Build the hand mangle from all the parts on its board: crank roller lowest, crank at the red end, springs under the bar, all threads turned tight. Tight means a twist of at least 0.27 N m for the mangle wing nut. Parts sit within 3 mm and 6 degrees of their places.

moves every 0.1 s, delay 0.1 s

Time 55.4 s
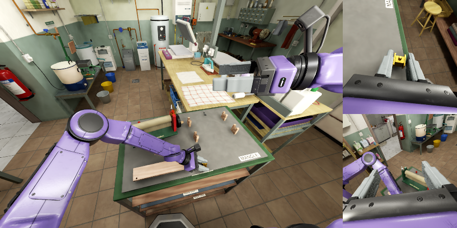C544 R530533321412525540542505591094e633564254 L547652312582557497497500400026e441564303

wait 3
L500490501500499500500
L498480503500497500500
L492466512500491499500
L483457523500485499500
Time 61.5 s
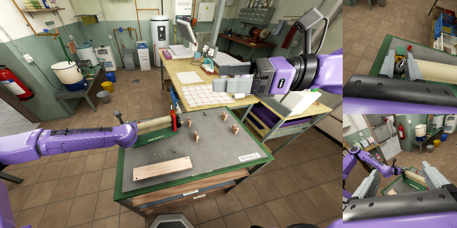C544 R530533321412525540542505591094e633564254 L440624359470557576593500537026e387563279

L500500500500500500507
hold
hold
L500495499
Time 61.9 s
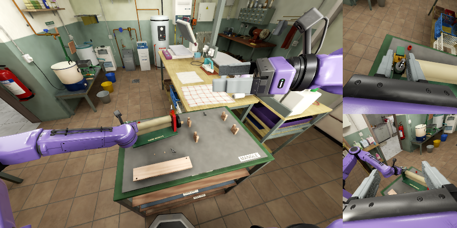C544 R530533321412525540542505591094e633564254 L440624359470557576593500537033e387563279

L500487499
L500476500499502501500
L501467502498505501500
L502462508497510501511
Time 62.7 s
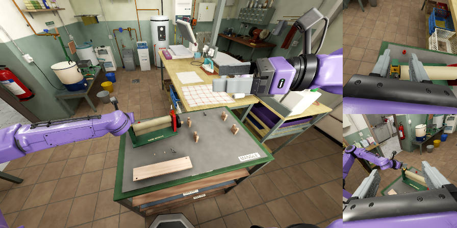C544 R530533321412525540542505591094e633564254 L441608364483562576598504519044e383559273

L504489535493523502500
L505495533493524501500
L504501530493524501500
L504507528493524501500
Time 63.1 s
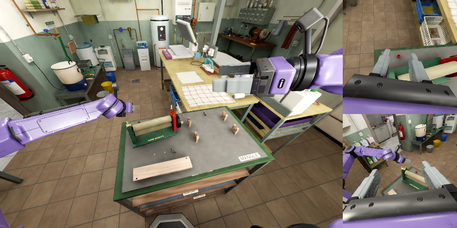C544 R530533321412525540542505591094e633564254 L442604376501569573599506492044e384559275

L503513526493523502500e509510514
L503521523493523502500e510514516
L504527521492523502500
L503535518492523502500
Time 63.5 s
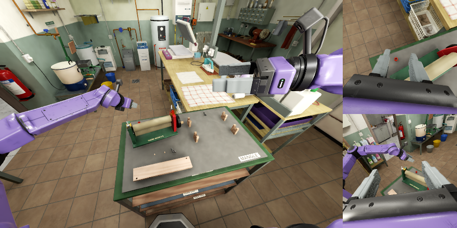C544 R530533321412525540542505591094e634564254 L443609384518575564594507466044e388563280

L503541515493523502500
L503549511493523502500
L503556508493524502500
L502561505493522502500
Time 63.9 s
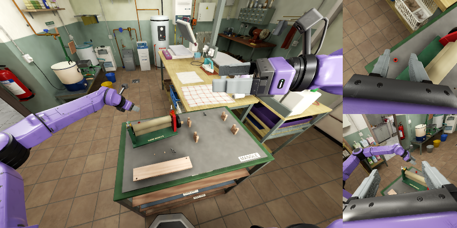C544 R530534321412525540542505591094e634565254 L444623389532581550581504442044e393570286

L502561503494520501500
L501553501496516501500
L501540499497512501500
L500524499
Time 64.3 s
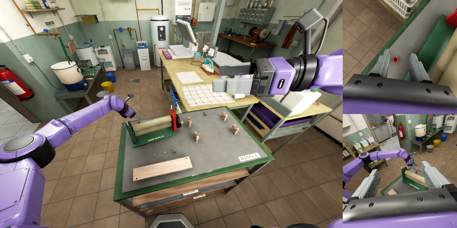C544 R530534321412525540542505591094e634564254 L445642390540584536567500425044e400580291

L500512499
hold
hold
hold
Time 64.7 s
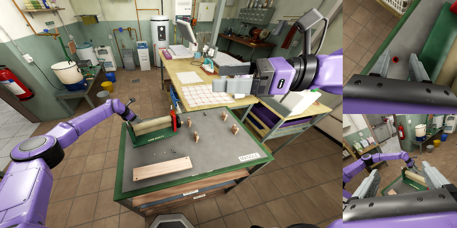C544 R530533321412525540542505591094e633564254 L445647390541585534563500423044e402582292

L499504502
L498510504
L498518506
L498524506
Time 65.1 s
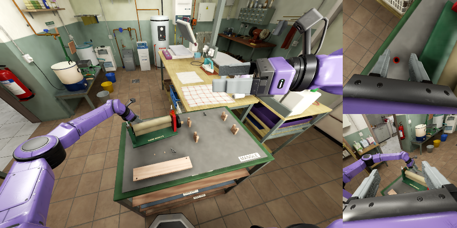C544 R530533321412525540542505591094e633565254 L444649391541585534563500423044e403583293

L499523505
L499518503
hold
L500504500500500500500
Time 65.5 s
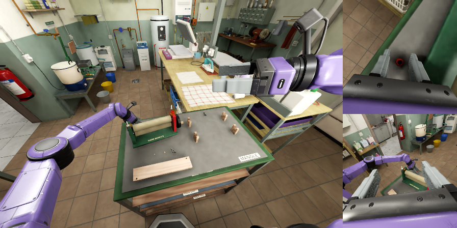C544 R530534321412525540542505591094e634564254 L444656392541585534563500423044e406587294

hold
L500500499500500500460
L500500500500500500460
L500500500500500500465
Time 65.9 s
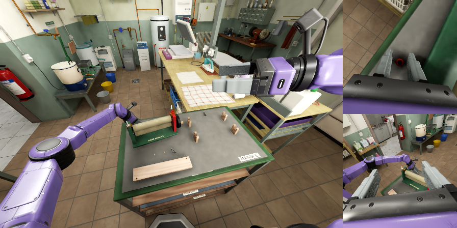C544 R530534321412525540542505591094e633565254 L444656392541585534563500423016e406587294

hold
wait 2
L500492500500499500500
L500481500500497500500
L499465500500491500500
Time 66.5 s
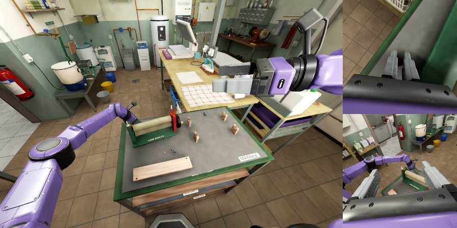C544 R530534321412525540542505591094e634564254 L444655392541585534564500423016e406586294

L498453499500485500500
L498446497500480500500
L497445495500477500500
L497448492500476500500
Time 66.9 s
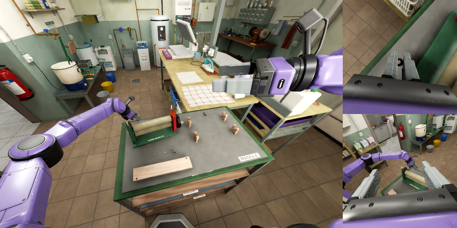C544 R530534321412525540542505591094e634565254 L444640392534585541576500435016e399576291

L497451490500476500500
L497456487500476500500
L497460485499476500500
L497464482499476500500
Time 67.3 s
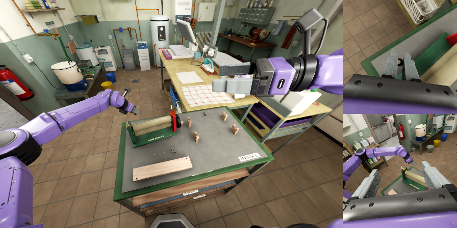C544 R530534321412525540542505591094e634565254 L442624389522585549591501458016e394565286

L497468479500476500500
L497473475500476500500
L496477472500475500500
L496482469500475499500
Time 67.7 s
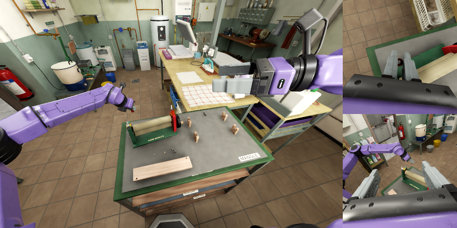C544 R530534321412525540542505591094e633564254 L442614381508585553599500484016e392557282

L496487466500475500500
L497492463499476500500
L497497461499476500500
L497504462499477500500
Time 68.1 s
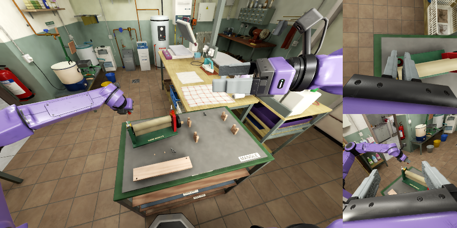C544 R530533321412525540542505591094e634565254 L440609370494584553599500512016e390551277

L497512466500479500500
L498516476499484500500
L498518486499489500500
L499513495
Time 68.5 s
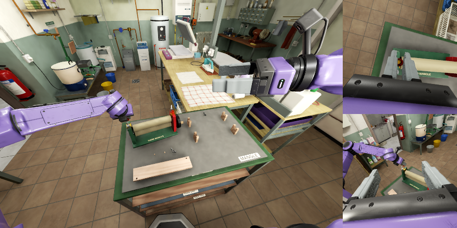C544 R530533321412525540542505591094e633564254 L440613360482584550594500534016e389550276

hold
hold
hold
hold
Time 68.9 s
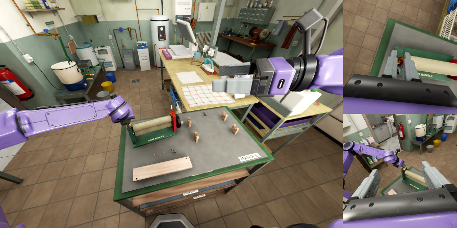C544 R530533321412525540542505591094e634564254 L439615359480585549593500537016e390551277

hold
L500503501
L500506501
L500509501
L500510501
